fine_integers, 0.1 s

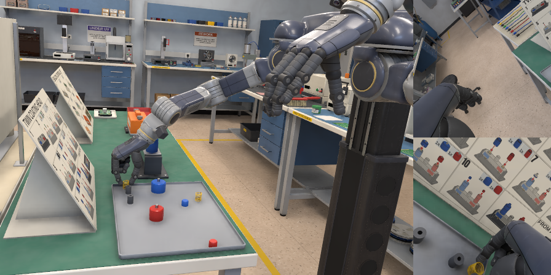R 573 -178 889, 0 0 -100, 100 0 0, 7, tips 15 30 124, 16 60 126, 6 44 74, -10 40 66, -22 39 59. L 361 381 1226, 0 0 -100, -100 0 0, 96, tips 15 12 123, 21 -106 124, 4 -106 125, -13 -107 122, -28 -104 102. Base. Camera 664 867 1314, -29 -92 -26, -96 28 8
57301,-17752,88920,-22220,-22182,60,667,1508,3028,12449,1564,6036,12615,630,4352,7444,-967,4019,6592,-2163,3891,5935,36142,38069,122605,22158,-22256,-54,9600,1509,1201,12308,2107,-10568,12422,400,-10622,12529,-1251,-10690,12154,-2811,-10439,10221,0,0,0

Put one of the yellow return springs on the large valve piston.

57295,-17750,88925,-22220,-22182,64,0,1558,3322,12300,1616,5742,12404,627,4350,7347,-973,4020,6566,-2129,3930,5899,36147,38066,122603,22162,-22260,-72,9600,1509,1201,12308,2107,-10566,12423,400,-10620,12530,-1251,-10690,12154,-2811,-10438,10221,3,2,2
